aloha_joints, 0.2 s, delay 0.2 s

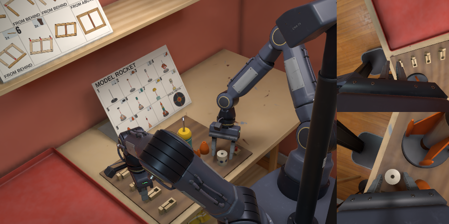R joints 12 43 14 111 -19 37 81, 397 -130 50, -15 31 -94, 91 42 0, 59. L joints 47 14 46 117 -36 58 -93, 369 280 190, 0 -1 -100, 93 -38 1, 17. Torso joints 539. Base. Camera -367 759 1167, 61 -51 -61, -69 -72 -8
[0.816, 0.247, 0.809, 2.043, -0.627, 1.010, -1.618, 0.16, 0.214, 0.753, 0.240, 1.937, -0.333, 0.639, 1.421, 0.54, 0.539, 0.000, 0.000, 0.000]

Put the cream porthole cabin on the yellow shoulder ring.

[0.818, 0.244, 0.811, 2.042, -0.623, 1.012, -1.621, 0.16, 0.205, 0.807, 0.224, 1.939, -0.363, 0.583, 1.444, 0.45, 0.538, 0.000, 0.000, 0.000]
